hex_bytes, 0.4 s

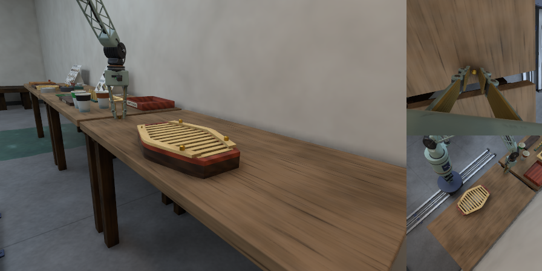R -461 282 1292, 0 100 0, -94 0 -35, 29. Camera 307, 1 29 96, 100 -4 0

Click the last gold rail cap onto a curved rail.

7FD80280F800800800FFF
